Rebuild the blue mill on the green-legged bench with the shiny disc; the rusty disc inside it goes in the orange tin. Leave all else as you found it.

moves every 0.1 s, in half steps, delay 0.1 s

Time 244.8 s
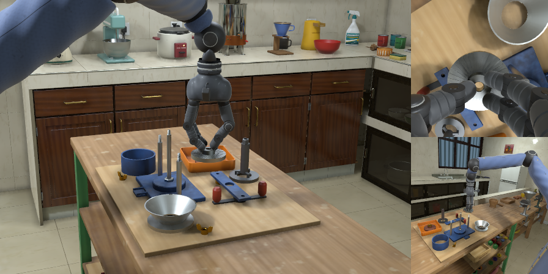C517 R500606573500600499401501517008t500485677i515515679m485515679e463500470

R430448559e485476541
R427452563e471462548
R427460565e462452551
R430470559e475468548
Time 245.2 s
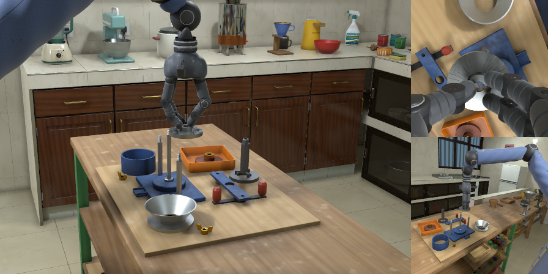C517 R483595588500600499401501517008t500485677i515515679m485515679e454488483

R445488546e494492534
R466506530e505506520
R485506513e507508511
R494498504e506506502
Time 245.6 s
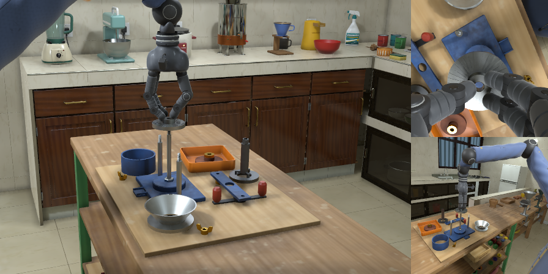C517 R475595595501600498401501517008t500485677i515515679m485515679e453486488

R494494502e504504500
Re502504502
hold
hold
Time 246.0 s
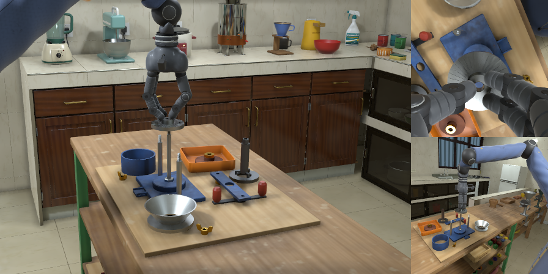C517 R475595595500600499401500517008t500485677i515515679m485515679e453487488

R502498500
R504502500
R500508502
R498510502502500498500
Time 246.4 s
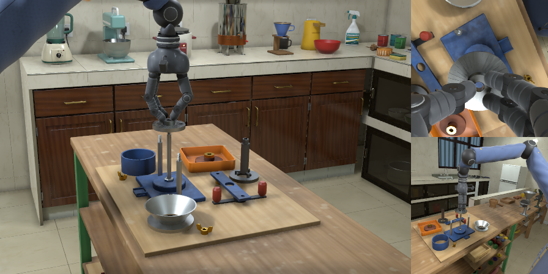C517 R475597595500600499401500517008t500485677i515515679m485515679e454488488

R496510502
R496510500
R496510500
R498508502
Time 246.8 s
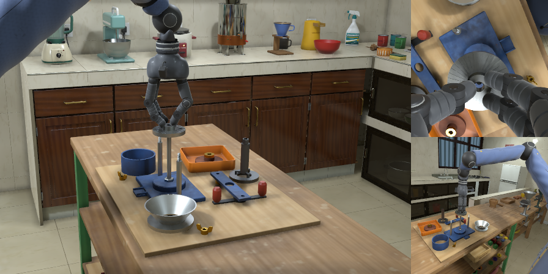C517 R475600595501600500402501517008t500485677i515515679m485515679e456490488

R498508502
R496508502
R496504500
hold
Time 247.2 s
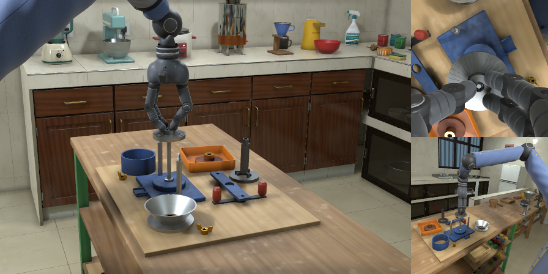C517 R475603595501600500401501517008t500485677i515515679m485515679e457491488

hold
hold
hold
R498512502e505506508
R498534502e515518509
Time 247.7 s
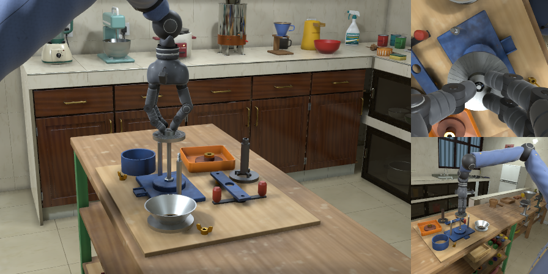C517 R475604595501600500401501517008t500485677i515515679m485515679e457491488

R498560502e527534510
R498576502e533542510
R496584500500500500500e535548512
R496582500e533548514
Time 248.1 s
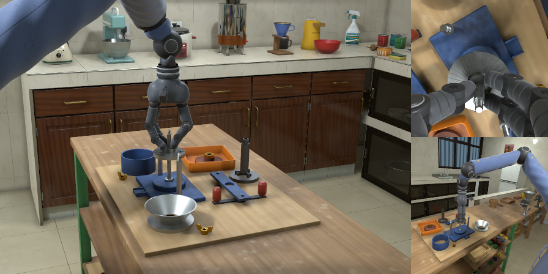C517 R476620595500600499401501517008t500485677i515515679m485515679e464499491

R496564500e525538512
R496544500e517528509
R496530500e512520505
R496520500
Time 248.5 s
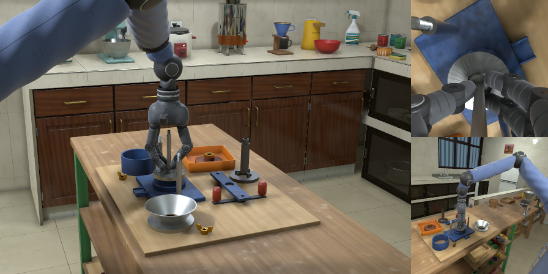C517 R475632595500600499401500517008t500485677i515515679m485515679e467505492

hold
hold
R498500502
hold
R498500502500498498500t500519491i500483492m500483492
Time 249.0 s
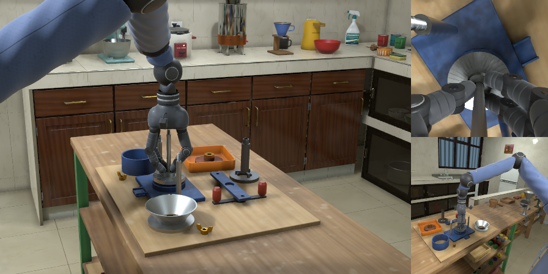C517 R475633595500600500401500517008t500484677i515515679m485515679e468506492

R498500500500486498500t500515493i500486494m500486494
R498500500498474498500t500512495i500489495m500488495
R498500500498468498500t500510496i500490496m500490496
R498500502500466498500t500509496i500491496m500491496
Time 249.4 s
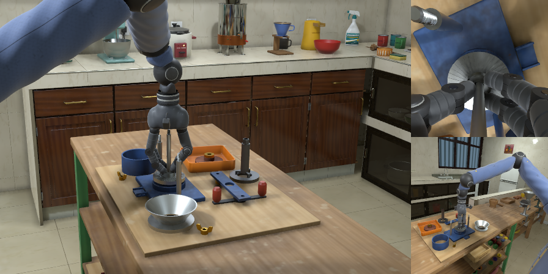C517 R475633595500600500400500501008t500484677i515515679m485515679e467505493

R498500500500466500500t500508497i500492497m500492497
R498498500500466500500t500507497i500493497e493490508
R496498502500466498500t500506498m500492497
R496496502500468498500t500505498i500494498
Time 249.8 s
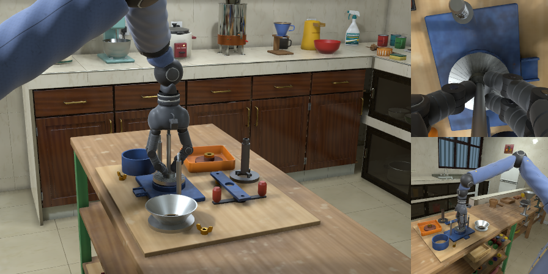C517 R475633595500600500403500475008t500485676i515514678m485516679e466502493

R496498502500468498500i500495498
R496498502500466498500m500495498
R496496502498466500500t500504499
R496496500498466500500
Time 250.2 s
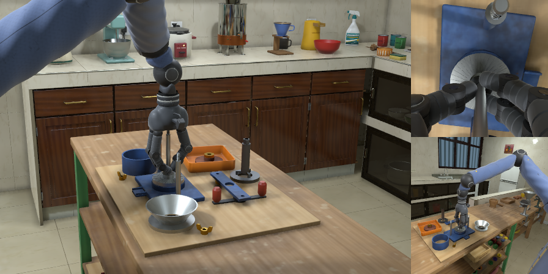C517 R476633595501600500413500451001t500486676i515509676m485510677e465501494

R496496500500468500500
R496496500500468500500e494492502
R498496500500466498500
R498496500500468498500
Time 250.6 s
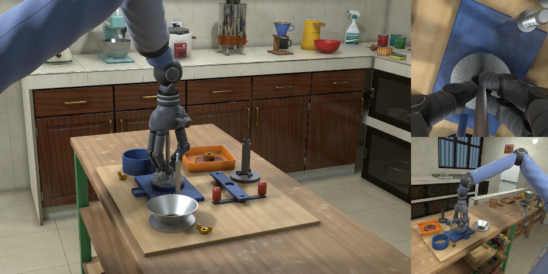C517 R476633595501600500428501431000t500486676i515509676m485510677e463499495

R498496500500468500500
R498498500500470500500e506508496
R498498500500480500500
hold
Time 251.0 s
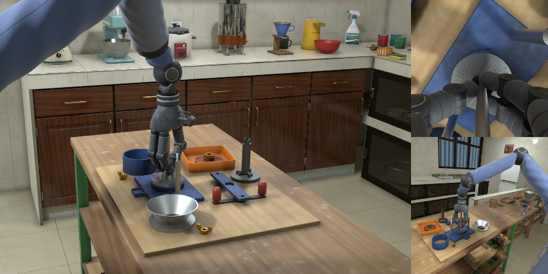C517 R476633595500600500444500417000t500487676i515509676m485510677e463499495

hold
R496496500m500499500
R498494500t500494500i500508501m500507501
Rt500480502i500523503m500522502
R498492500t500472501i500525502m500528501
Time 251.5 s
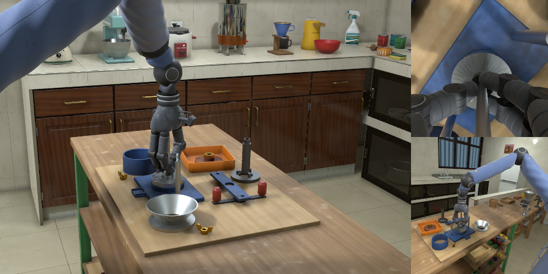C517 R476633595500600500444500417005t500485676i515512677m485513677e463498494

R496474502t500475500i500526500m500525500
R496452502i500517499m500517499
R496424502
R498406500m500504500
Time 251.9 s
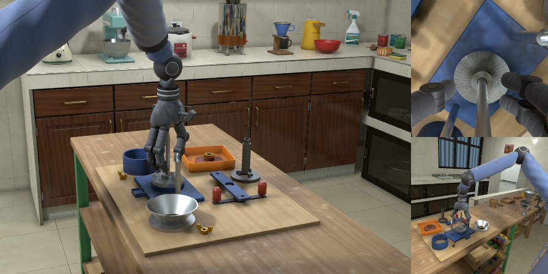C517 R475626595500600500444501417061t500457676i515540678m485541678e459494492

R498396500e463454485
R498396502e459454491
R498412506500502500500e466464498
R503432512498506500500
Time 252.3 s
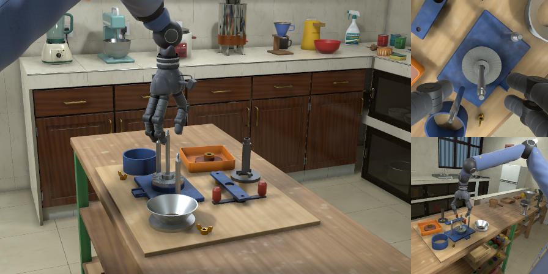C517 R476604595501600501444501417064t500456676i515543678m485543678e451484489

R514462529498510500500
R523492548500514500500
R533518567500518500500
R541534579498522500500
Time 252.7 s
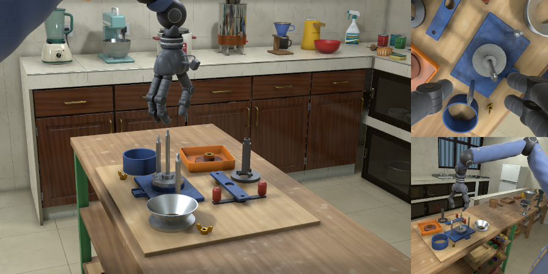C517 R480597603500600500437500423064t500456676i515543678m485543678e451485499

R540546583498522498500
R538552581500522498500
R539554577502524498500e522554584
R539556575502524498500
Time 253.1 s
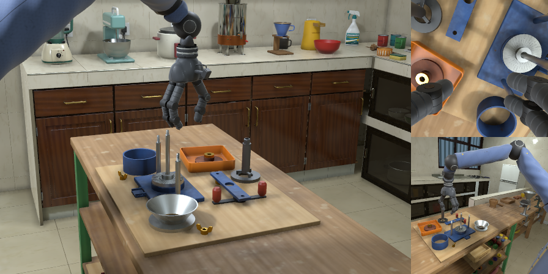C517 R489608621500600499424499435064t500456676i515543678m485543678e455495520

R539558577500524498500
R539562577500524498500
R537560573502524496500
R535556567502522496500
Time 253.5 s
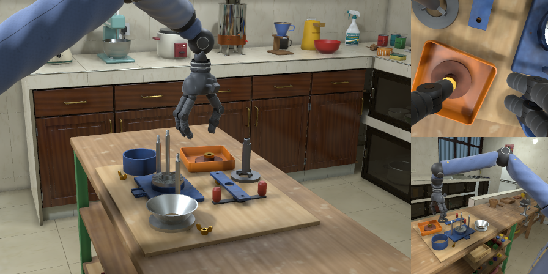C517 R498622638499600499413499450064t500456676i515543678m485543678e458510539

R528546554500518498500
R519534541500512498500
R508518523502506498500
R501504508
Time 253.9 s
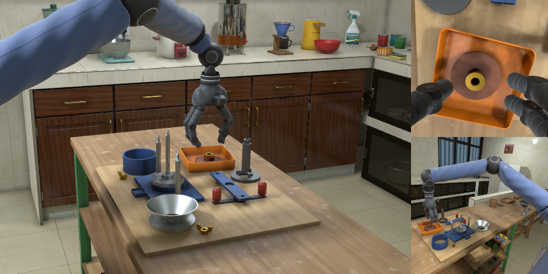C517 R504632649499600499408499461064t500456676i515543678m485543678e458519550

R500498500500502498500
hold
hold
R498512502t500504500i500496500m500496500
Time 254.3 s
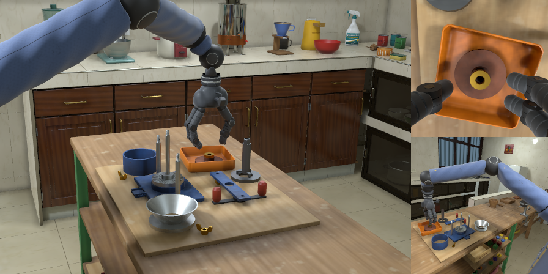C517 R505632649500600499408500462064t500456676i515543678m485543678e458520550

R500524504t500512500i500488500m500488500
R500532504m500488500
R498534502t500512500i500488500m500488500
R496530500t500512500i500488500m500488500
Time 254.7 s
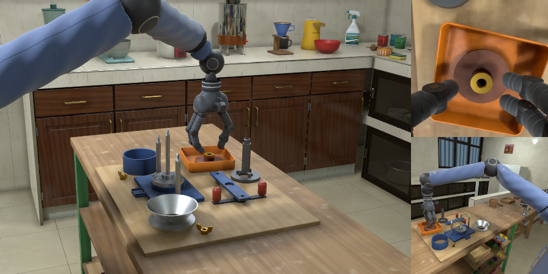C517 R505637650500600499408499462047t500465676i515534678m485534678e459523551

R496520500t500511500i500488500m500488500
R498508500t500512500i500488500m500488500
Rt500501500i500499500m500499500
Rt500503499i500499499m500498499
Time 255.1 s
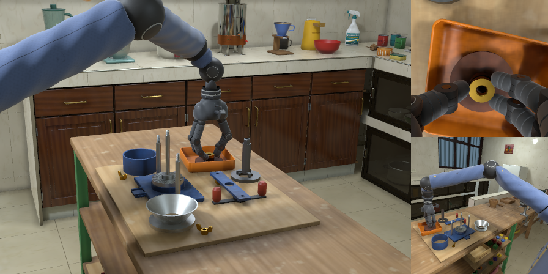C517 R505642650500600499408500462023t500477677i515522679m485522679e460525551

R498498502t500506497i500496498m500495497
R498490502t500508497i500494498
R496476500t500509497i500492498m500492498
R494454496i500493498e488478499
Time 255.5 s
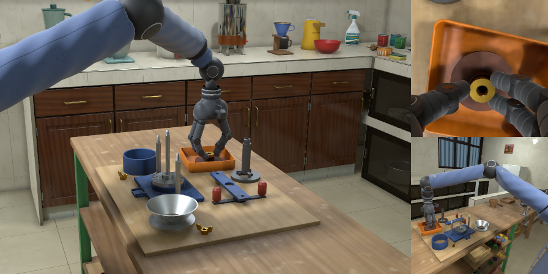C517 R505640650500600499408500462022t500478676i515522678m485522678e460524551

R491436491e482464493
R482422475
R475416456
R466420441
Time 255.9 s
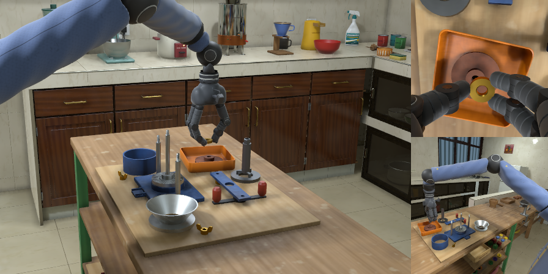C517 R502624644501600499408500462022t500478676i515522678m485522678e457512543

R460430435
R459438429500500502500
R455442425
R453448423e498458420
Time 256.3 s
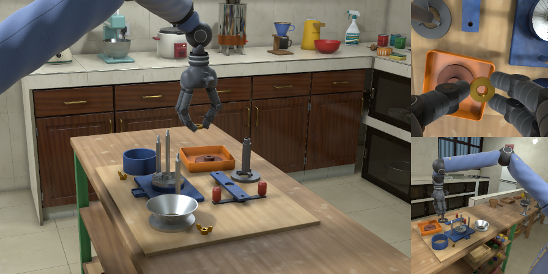C517 R493610628501600500408501462022t500478676i515522678m485522678e458500524

R452452418e494458417
R450456416
R450462416
R452470418
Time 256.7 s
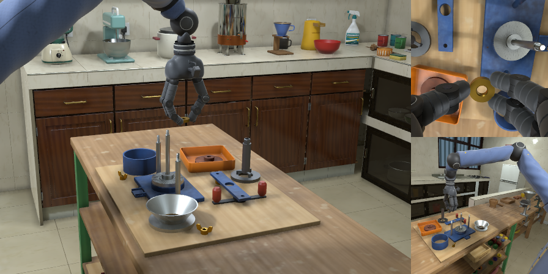C517 R483601610501600500408501462022t500478676i515522678m485522678e456492503

R453480423
R462496439e500494442
R475508460e503502464
R485508483e505506484
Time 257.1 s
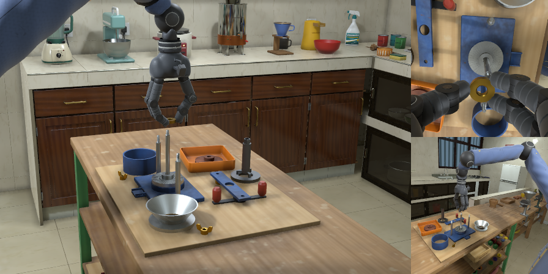C517 R476599596501600500408501462022t500478676i515522678m485522678e456489490

R494502498
hold
hold
hold
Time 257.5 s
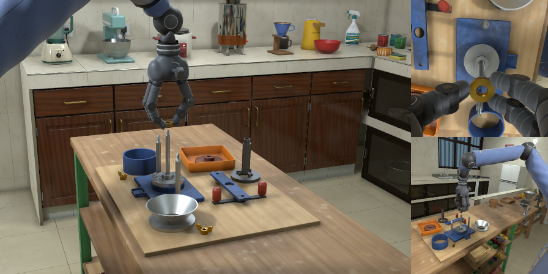C517 R476600595500600499408500462022t500478676i515522678m485522678e456490488

hold
R496504500
R496512500
R498514500
R498514500
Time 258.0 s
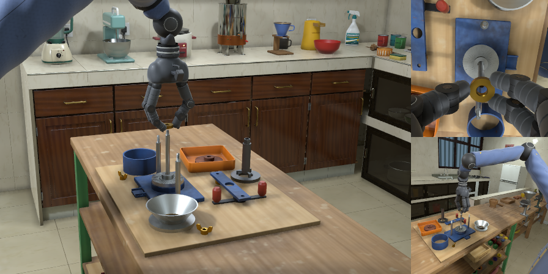C517 R475603595500600499408500462022t500478676i515522678m485522678e457491488

R496514500
R496512502
R498512502
R498514502
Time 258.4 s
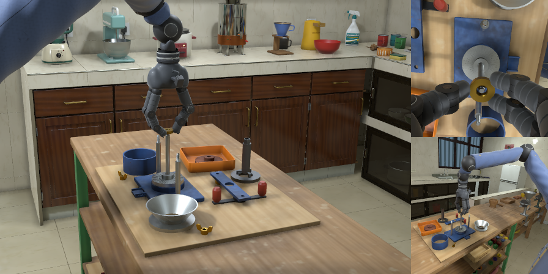C517 R475606595500600499408500462022t500478676i515522678m485522678e458492488

R498520500
R498530500
R496550500e522528504
R496568502e526536508
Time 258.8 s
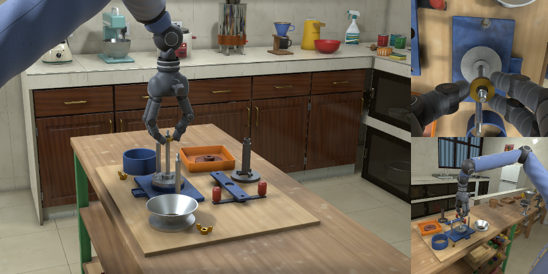C517 R475614594500600499408500462022t500478676i515522678m485522678e462497489

R498574502e529540510
R498570502502500500500e528540508
R496552502
R496536500
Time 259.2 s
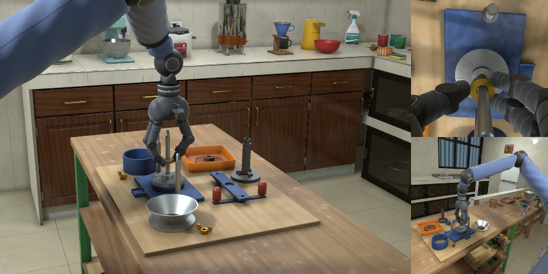C517 R476629595500600499408500462022t500478676i515522678m485522678e466503491

R496520500
R496510502
R498504502
hold
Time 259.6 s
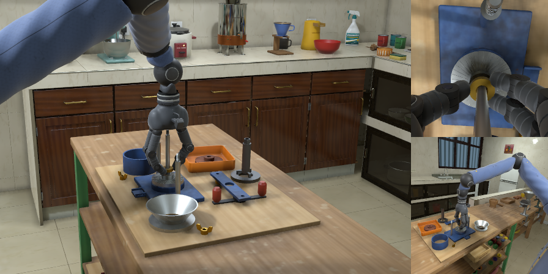C517 R475633595500600500408500461022t500478676i515522678m485522678e468506492

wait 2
Rt500504499i500497499m500496499
R498494502t500499500i500499500m500499500
Rt500499500i500502500m500502500
R496492500t500498500i500503500m500503500
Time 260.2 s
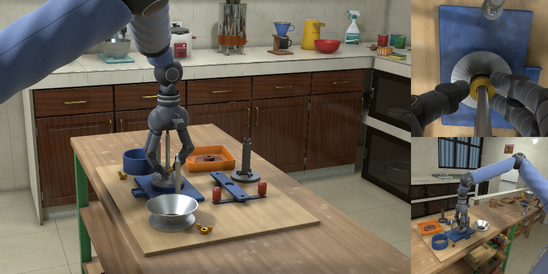C517 R476633595500600500408500462023t500476677i515522678m485522679e468506492

R496478500t500497500i500504500m500504500
R498456502t500492500i500508500m500508500
R498430502t500484500i500515500m500515500
R496412500t500478500i500522500m500521499e470456492
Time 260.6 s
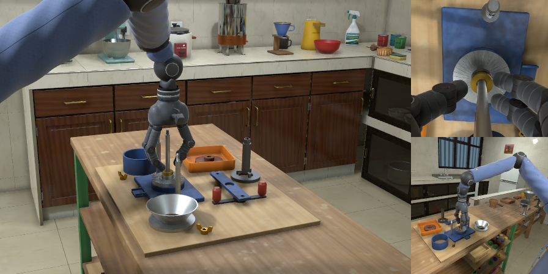C517 R476626595500600500408500462035t500471677i515528678m485528679e466502490

R496404500t500474500i500526500m500526499e466452494
R496406502t500473500i500528500m500527500e468458496
R496426506t500475500i500528500m500528500e476470498
R491446511502502500500t500479500i500522500m500522500e484482501
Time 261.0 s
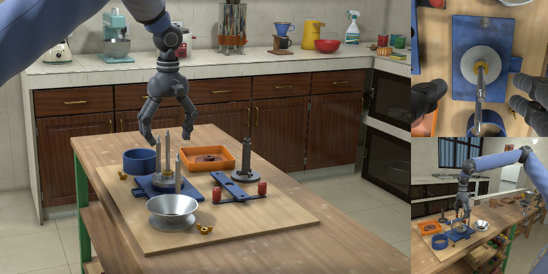C517 R475609594500600500408500462087t500444677i515554679m485554678e460494488

R480478529506510500500t500485499i500513499m500513499
R467502548510516501500
R453522563514520499500
R447532572516522499500t500499500e529536522
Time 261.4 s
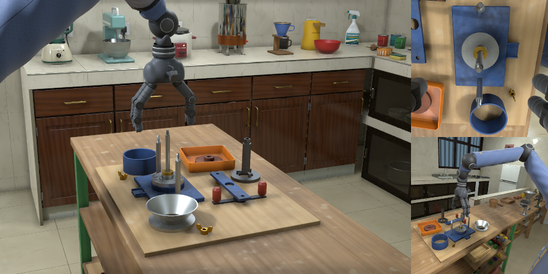C517 R470603603500600506405502470130t500422676i515575678m485575678e460495490

R447538574518524501500t500501500e528540526
R447542572518524503500e532548524
R447548568520522503500e534552526
R449554569520522503500e534554528
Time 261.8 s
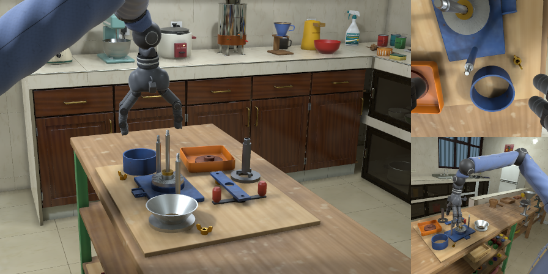C517 R459613619502598518401504488130t500423676i515576678m485575678e466503497

R453558563520522505500e534560526
R460562553518522505500e535562522
R474554534516516505500e529554512
R485542517512510503500e524542502
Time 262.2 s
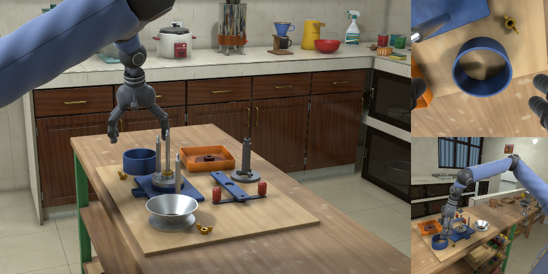C517 R450626632502595530400501505130t500423676i515576678m485575678e472514503

R494524506e516528497
R496508502502502500500
R496500502
hold
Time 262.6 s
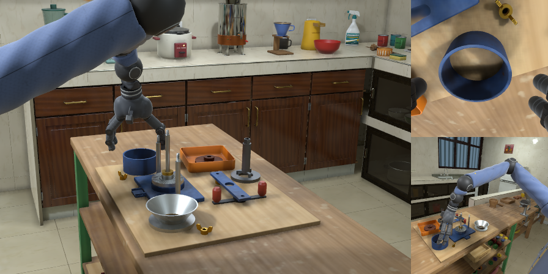C517 R449630633503594533400500509130t500423676i515576678m485575678e473517503

hold
hold
R498498500
hold
R498498500
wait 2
R496498500
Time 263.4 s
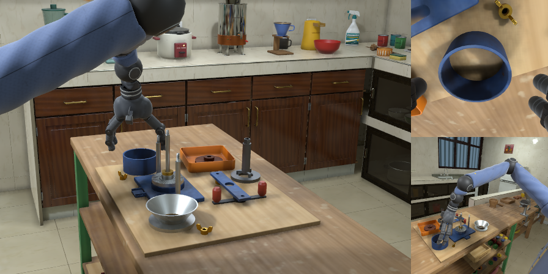C517 R449630633503594533400500509130t500423676i515576678m485575678e473517503

hold
R498500502t500504500i500495500m500496500
R504510504t500505500m500495500
R508524507i500495500m500495500
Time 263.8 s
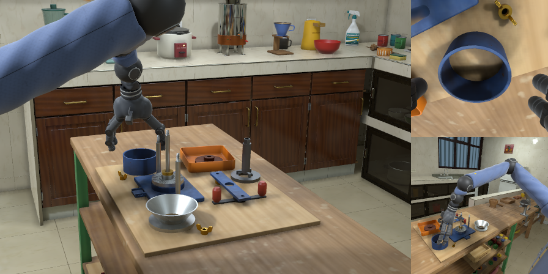C517 R449631633503594533400500509126t500425676i515574678m485574678e473517503

R506536506t500503500i500494500m500495500
R500540504i500494500m500495500
R498532500t500502500i500494500m500494500
R498524500t500503500i500494500m500494500
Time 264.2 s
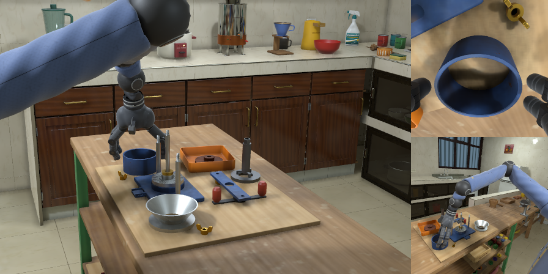C517 R450640634503594533400500509115t500429676i515566678m485567678e476523506

R496514500t500504500i500494500m500494500
Rt500504500i500494500m500494500
Rt500504500i500494500m500494500
Rt500504500i500494500m500494500
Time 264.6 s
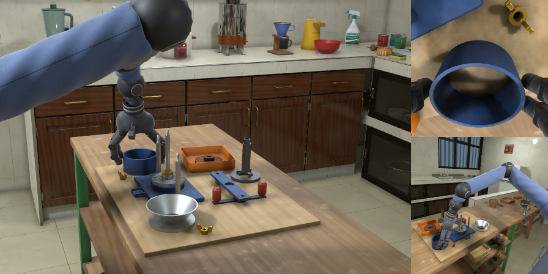C517 R450642634503594533400500509104t500433676i515559678m485560678e477524506

Rt500504500i500494500m500494500
Rt500500501i500499500m500499500
Rt500506501i500495501m500495501
Rt500513500i500491500m500490500
Rt500519500i500487500m500486500
Rt500517500
Rt500519499i500484499m500484499
